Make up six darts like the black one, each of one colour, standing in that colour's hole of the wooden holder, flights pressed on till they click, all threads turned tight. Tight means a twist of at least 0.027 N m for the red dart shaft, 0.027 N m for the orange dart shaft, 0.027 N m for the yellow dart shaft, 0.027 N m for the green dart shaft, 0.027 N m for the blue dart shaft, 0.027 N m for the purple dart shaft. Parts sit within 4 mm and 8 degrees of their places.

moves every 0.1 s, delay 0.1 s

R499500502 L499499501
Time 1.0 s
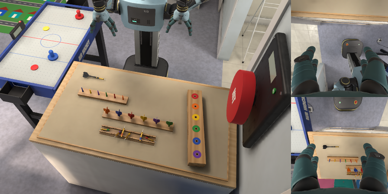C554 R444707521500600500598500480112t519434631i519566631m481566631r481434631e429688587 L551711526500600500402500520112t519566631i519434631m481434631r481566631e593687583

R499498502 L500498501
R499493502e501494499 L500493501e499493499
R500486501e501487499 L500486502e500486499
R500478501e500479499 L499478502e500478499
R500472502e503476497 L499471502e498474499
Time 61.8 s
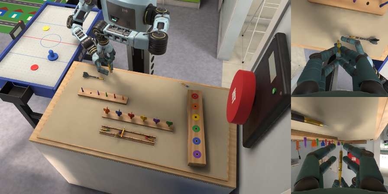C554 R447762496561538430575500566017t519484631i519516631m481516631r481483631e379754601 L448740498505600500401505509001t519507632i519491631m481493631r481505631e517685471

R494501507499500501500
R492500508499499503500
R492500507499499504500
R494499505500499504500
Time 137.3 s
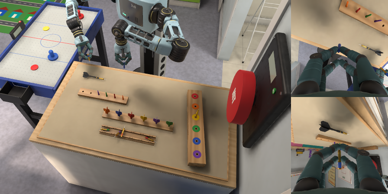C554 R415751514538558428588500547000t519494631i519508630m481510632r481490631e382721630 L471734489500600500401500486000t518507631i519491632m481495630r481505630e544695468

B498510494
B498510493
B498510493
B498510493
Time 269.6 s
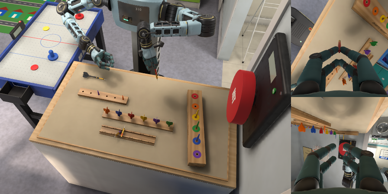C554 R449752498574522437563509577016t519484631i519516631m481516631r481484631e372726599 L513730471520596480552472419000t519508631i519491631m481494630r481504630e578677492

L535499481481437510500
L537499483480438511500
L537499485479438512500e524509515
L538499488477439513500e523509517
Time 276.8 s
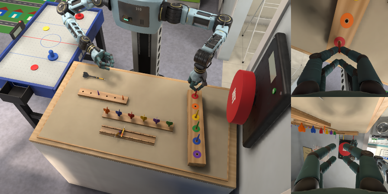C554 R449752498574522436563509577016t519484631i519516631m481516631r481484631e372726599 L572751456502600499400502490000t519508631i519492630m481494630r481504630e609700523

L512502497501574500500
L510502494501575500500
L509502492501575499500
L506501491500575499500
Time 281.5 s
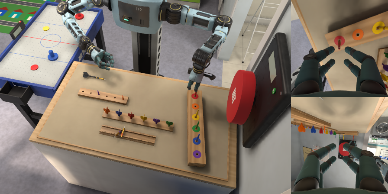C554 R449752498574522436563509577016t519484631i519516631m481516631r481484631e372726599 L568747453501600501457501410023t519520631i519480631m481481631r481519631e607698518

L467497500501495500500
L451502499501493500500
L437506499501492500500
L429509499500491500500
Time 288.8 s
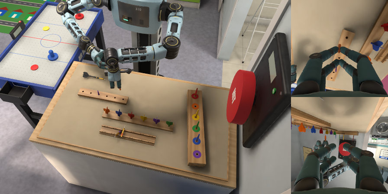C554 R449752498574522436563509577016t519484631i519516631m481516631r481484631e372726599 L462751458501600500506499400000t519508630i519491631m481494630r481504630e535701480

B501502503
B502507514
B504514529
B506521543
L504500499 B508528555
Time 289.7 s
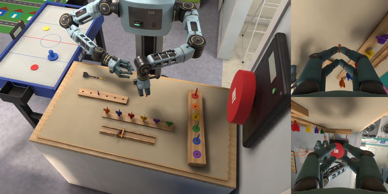C554 R484752481586522455545509589016t519484631i519516631m481516631r481484631e386726562 L505752445501600500528500404000t519508630i519491631m481494630r481504630e571701483

L500499502 B509534569
B508531563
B507526552
R499499501 B505519539
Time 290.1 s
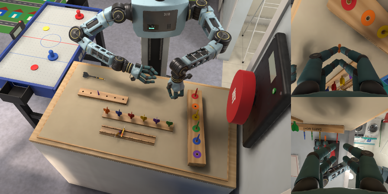C554 R518752473594522473526509596016t519484631i519516631m481516631r481484631e405726532 L546752442501600500547500412000t519508630i519491631m481494630r481504630e603701492

B503512524
B501505510
hold
hold
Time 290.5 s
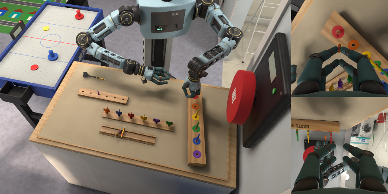C554 R532752472596522481518509598016t519484631i519516631m481516631r481484631e415726522 L563752443501600500554500416000t519508630i519491631m481494630r481504630e615701498

hold
hold
hold
hold
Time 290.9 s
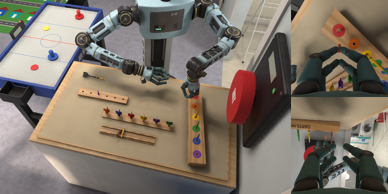C554 R531752472596522481518509598016t519484631i519516631m481516631r481484631e415726522 L561752443501600500554500416000t519508630i519491631m481494630r481504630e614701497

hold
R499499500499500501500t500499500
R496499496496500505500
R491498490491500510500
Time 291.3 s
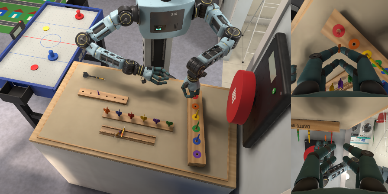C554 R531752471596522481518509598016t519484631i519516631m481516631r481484631e415726522 L561752443501600500554500416000t519508630i519491631m481494630r481504630e614701498

R483496481483500519500
R475494471476499528500
R468492463471497535500
R464493458470496540500
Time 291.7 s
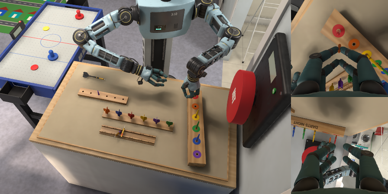C554 R526751466590536476514528595017t519483631i519516631m481516631r481484631e413717519 L562752443501600500554500416000t519508630i519491631m481494630r481504630e614701498

R463493455471493542500
R463494454472491544500
R464495453476487545500
R465497452479485546500
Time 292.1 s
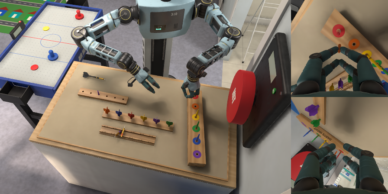C554 R513750451568565465485559580017t519483631i519516631m481516631r481484631e413713514 L561751443501600500554500416000t519508630i519491631m481494630r481504630e614701498

R465499451483482547500
R465502450486481548500
R465506448490479548500
R464510446494478547500
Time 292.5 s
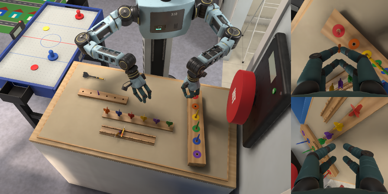C554 R499750433534584458440553559017t519483631i519516631m481516631r481484631e421714503 L561752443501600500554500416000t519508630i519491631m481494630r481504630e615701498

R463514444498479545500
R462518443501480542500
R462521444503482537500
R463522448504485530500
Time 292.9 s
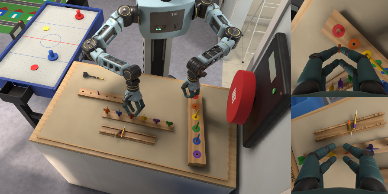C554 R485754414497591459409515539017t519483631i519516631m481516631r481484631e433713490 L562752443501600500554500416000t519508630i519491631m481494630r481504630e615701498

R470520459503489522500
R478516472502493514500
R489510486501496508500
R496505495
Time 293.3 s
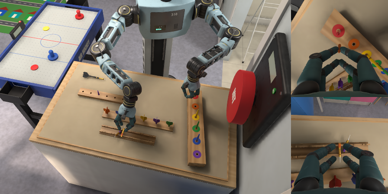C554 R473761398476589461404486526017t519483631i519516631m481516631r481484631e444712483 L562752443501600500554500416000t519508630i519491631m481494630r481504630e615701498

hold
hold
hold
hold
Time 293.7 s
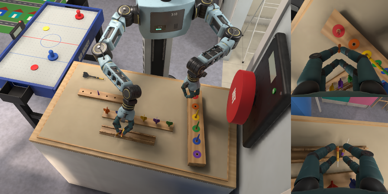C554 R472762396474588461405482524017t519483631i519516631m481516631r481484631e445712483 L562751443501600500554500416000t519508630i519491631m481494630r481504630e615701498

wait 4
R502499501
hold
hold
hold
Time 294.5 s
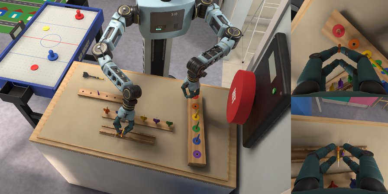C554 R472762396474588461405482524017t519483631i519516631m481516631r481484631e446712483 L562752443501600500554500416000t519508630i519491631m481494630r481504630e615701498

hold
R500503501
R500508500
R500515499
R500519498501500499500
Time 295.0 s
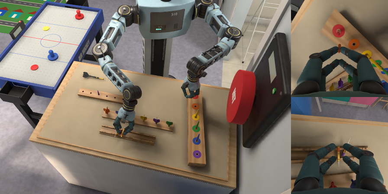C554 R472764396474588461405482524017t519483631i519516631m481516631r481484631e446713483 L562752443501600500554500416000t519508630i519491631m481494630r481504630e615701498

R499518499 Li500523487
R500514500
hold
R500503501
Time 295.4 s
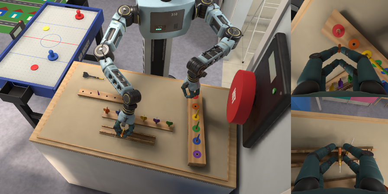C554 R472770395475589462404483524017t519483631i519516631m481516631r481484631e448715482 L562752443501600500554500416000t519508630i519491631m481494630r481504630e615701498

hold
Rm500501500
hold
hold
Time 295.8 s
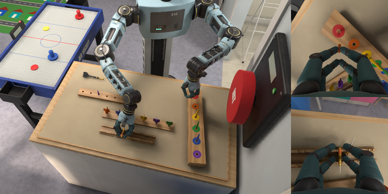C554 R472770395475589462404483524017t519483631i519516631m481516631r481484631e448715483 L562751443501600500554500416000t519508630i519491631m481494630r481504630e615701498

hold
hold
hold
R499501501
R499502501
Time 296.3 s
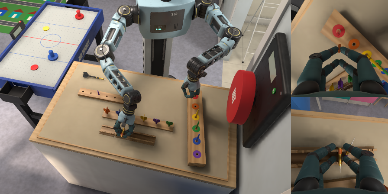C554 R472770395475589462404483524017t519483631i519516631m481516631r481484631e448715482 L562752443501600500554500416000t519508630i519491631m481494630r481504630e615701498

hold
R499502501m500502501
hold
hold
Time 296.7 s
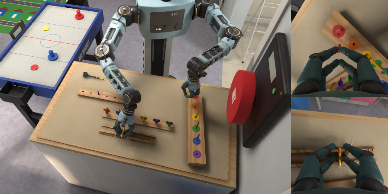C554 R472771395475589462404483524017t519483631i519516631m481516631r481484631e448715483 L562751443501600500554500416000t519508630i519491631m481494630r481504630e615701498

R499501500t500504500i500496500m500499501r500503500
Rt500506500i500495500m500497501r500504500
Ri500495500m500496501r500504500
Rt500506500i500495500m500496500r500504500
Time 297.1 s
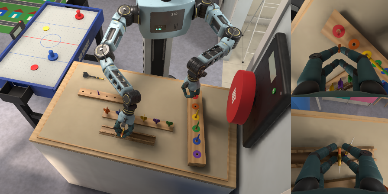C554 R472770395475589462404483524009t519488631i519513631m481514631r481486631e448715482 L562751443501600500554500416000t519508630i519491631m481494630r481504630e615701498

Rt500506500i500495500m500496500r500504500
Rt500506500i500495500m500498500r500504500
Ri500495500m500502501r500499500
Rt500502499i500497499m500498500r500503499
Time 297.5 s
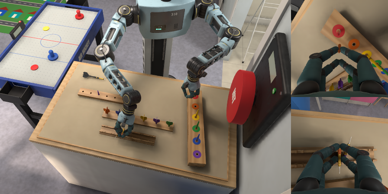C554 R472771395475589462404483524000t519494632i519508631m481510631r481489631e448715482 L562752443501600500554500416000t519508630i519491631m481494630r481504630e615701498

Rt500506496i500491495m500491496r500510495
Rt500503498i500496497m500496499r500506498
hold
Rt500502499m500497499
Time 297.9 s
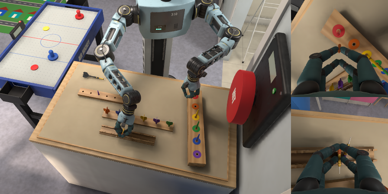C554 R472771395475589462404483524000t519495631i519507631m481510630r481489631e448715482 L562752443501600500554500416000t519508630i519491631m481494630r481504630e615701498

hold
hold
R500495501
R500489502500499500500
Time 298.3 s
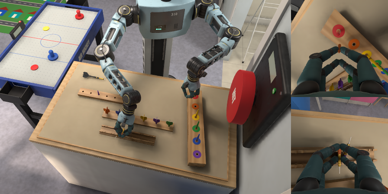C554 R472771395475589462404483524000t519495630i519508630m481510630r481489631e448715483 L562751443501600500554500416000t519508630i519491631m481494630r481504630e615701498

R503483504499497499500
R508479509499493496500
R518471517499486491500
R527463526499478487500
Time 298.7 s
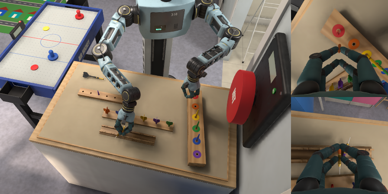C554 R473765396479589460403486519000t519495630i519508630m481510631r481490631e445714483 L562752443501600500554500416000t519508630i519491631m481494630r481504630e615701498

R536457534497470483500t500502499i500497499
R542455540495465481500
R547458545493463479500
R550462548491462478500
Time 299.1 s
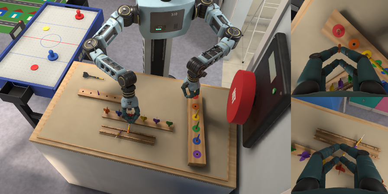C554 R486752407511588455401504485000t519495630i519508631m481508630r481493630e433711490 L561751443501600500554500416000t519508630i519491631m481494630r481504630e615701498

R552468550488463477500
R553472552485463477500
R554478554482465477500
R555483555480467477500
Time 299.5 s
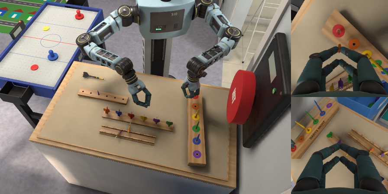C554 R505741424551574456420522443000t519495630i519508631m481508630r481493630e423711500 L561752443501600500554500416000t519508630i519491631m481494630r481504630e615701498

R555490556479469477500e488508519
R556496556479472477500
R556503556479475478500
R555510555479479479500
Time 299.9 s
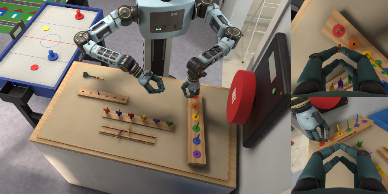C554 R524737442581546465452520415000t519495630i519508631m481508630r481493630e418714507 L561751443501600500554500416000t519508630i519491631m481494630r481504630e615701498

R554518554481482481500
R553524553483485483500
R550530549486489486500
R545532544488492488500
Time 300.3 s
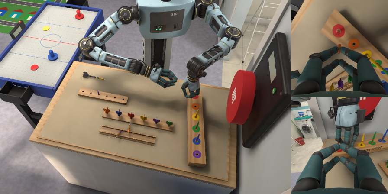C554 R543743460595521476474508404000t519495630i519508631m481508630r481493630e421725508 L562752443501600500554500416000t519508630i519491631m481494630r481504630e614701498

R536528534491495492500
R525521525494497495500
R514512514497498497500
hold
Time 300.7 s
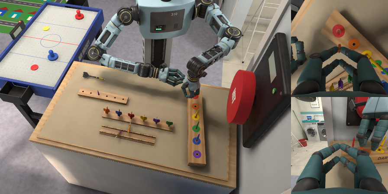C554 R554752471598509480480500402000t519495630i519508631m481508630r481493630e430740511 L562751443501600500554500416000t519508630i519491631m481494630r481504630e614701498

hold
R500500501
hold
hold
Rt500500499i500498499r500500499
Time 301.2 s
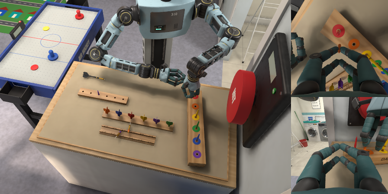C554 R555753472598508481481500402000t519495630i519508631m481508630r481493630e432744514 L562752443501600500554500416000t519508630i519491631m481494630r481504630e614701498

Rt500496501i500502500m500503501r500496501
Rt500490500i500507500m500507501r500492501
Rt500490501i500509501m500509502r500491502
Rm500507501r500493501
hold
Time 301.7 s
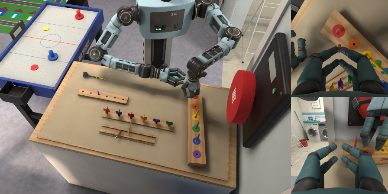C554 R555753472598508481481500402013t519485631i519514631m481514631r481486631e432744514 L562752443501600500554500416000t519508630i519491631m481494630r481504630e614701498

hold
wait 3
R498498500504501501500 Lt500488494i500524486
R494497497510504502500
R489494495517506501500e487475486
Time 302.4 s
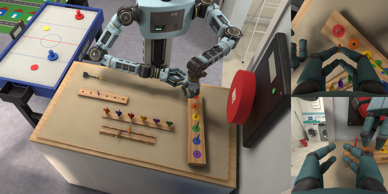C554 R555753472598509481481501402017t519484631i519517631m481517631r481483631e431743513 L562752443501600500554500416000t519508630i519491631m481494630r481504630e614701498

R486493493522508501500e490492504
R484492492526510501500
R484492491527511501500
R480492487533515500500
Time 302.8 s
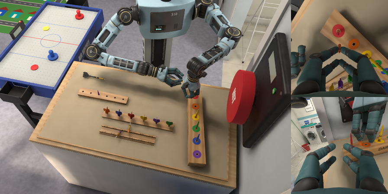C554 R551751469596515476473523406017t519483631i519517631m481517631r481483631e428739512 L562752443501600500554500416000t519508630i519492631m481494630r481504630e615701498

R474490482542520499500
R469489477550526497500
R467489474553531496500
R468491472553534494500
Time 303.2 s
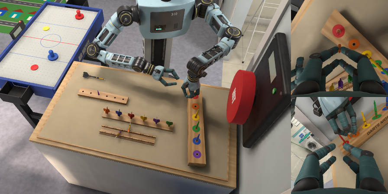C554 R542748463590528466456561434017t519483631i519517631m481517631r481483631e427744520 L562752443501600500554500416000t519508630i519492631m481494630r481504630e614701498

R469492471551537492500e515514499
R469493469548540490500e517512493
R470495467546542489500e521512488
R470497465544544487500
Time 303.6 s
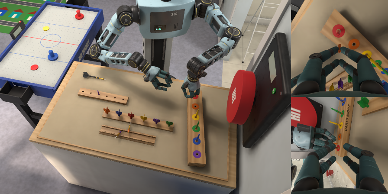C554 R531746453576545454449586501017t519483631i519517631m481517631r481483631e432748522 L562752443501600500554500416000t519508630i519492631m481494630r481504630e614701498

R470499463541546485500
R469501462538548484500
R468503461535549483500
R467505460532551482500
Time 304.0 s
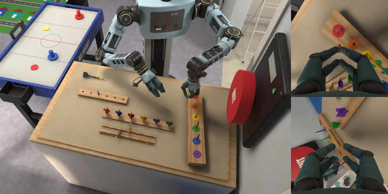C554 R519746440558560444482576562017t519483631i519517631m481517631r481483631e441753517 L562752443501600500554500416000t519508630i519492631m481494630r481504630e614701498

R466508459528553482500
R464511459525554481500e523498479
R463513459522555481500e504487477
R461515460518557480500e488477475
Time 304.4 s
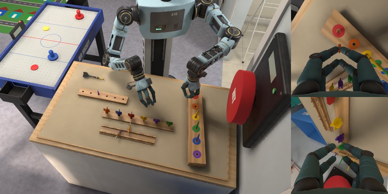C554 R506749426535571439542547578017t519483631i519517631m481517631r481483631e451754511 L562752443501600500554500416000t519508630i519492631m481494630r481504630e615701498

R459517460514558480500e480471475
R458520463510557480500e481472478
R458522465506555480500e485473480
R464520471503548483500e490478484
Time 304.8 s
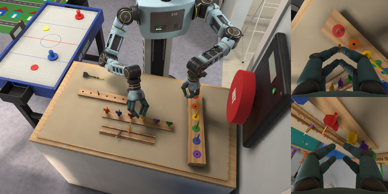C554 R492755412511577437591518538017t519483631i519517631m481517631r481483631e446746503 L562752443501600500554500416000t519508630i519492631m481494630r481504630e615701498

R472516479501537488500e495483487
R483510488500523492500e498489491
R492505495500511496500
R498501499
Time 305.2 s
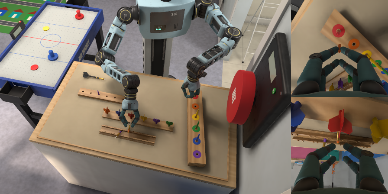C554 R480762403493579438600502491017t519483631i519517631m481517631r481483631e443740499 L562752443501600500554500416000t519508630i519492631m481494630r481504630e615701498

R500500501500501500500
R501499501
hold
hold
